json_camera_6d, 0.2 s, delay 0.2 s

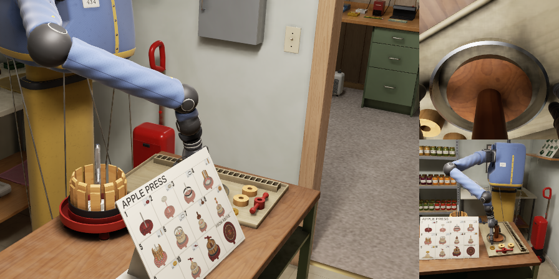R -24 170 2026, 16 84 52, -58 -35 73, 152, tips 0 -101 171, 15 100 172, -15 100 173. Camera 948, 5 -93 -37
{"arm": {"position": [-0.024, 0.170, 2.026], "rotation": [-0.797, 0.422, -0.432, -0.583, -0.349, 0.734], "gripper": 0.152, "thumb": [0.000, -0.101, 0.171], "index": [0.015, 0.100, 0.172], "middle": [-0.015, 0.100, 0.173]}}

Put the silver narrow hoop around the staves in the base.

{"arm": {"position": [-0.025, 0.175, 2.029], "rotation": [-0.796, 0.424, -0.431, -0.583, -0.347, 0.735], "gripper": 0.152, "thumb": [0.000, -0.102, 0.171], "index": [0.015, 0.100, 0.173], "middle": [-0.015, 0.100, 0.173]}}
